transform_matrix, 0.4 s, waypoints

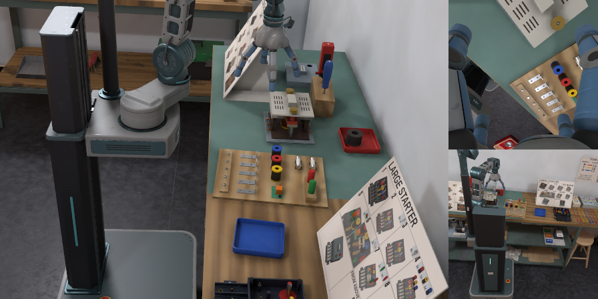R 449 19 247, 0 0 -100, 6 -100 0, 160, tips 0 -93 157, 93 0 157, 0 93 158, -94 0 157. Base. Camera 216 -1570 1017, 6 83 -55, 100 -3 6
matrix: 0.998 0.057 0.001 0.449 0.057 -0.998 0.005 0.019 0.001 -0.005 -1.000 0.247; gripper: 0.160; thumb: 0.000 -0.093 0.157; index: 0.093 0.000 0.157; middle: 0.000 0.093 0.158; ring: -0.094 0.000 0.157
base: 0.000 0.000 0.000

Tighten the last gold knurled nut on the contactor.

matrix: 0.985 0.170 -0.007 0.439 0.170 -0.985 0.010 0.019 -0.005 -0.011 -1.000 0.252; index: 0.093 0.000 0.158; ring: -0.093 0.000 0.158
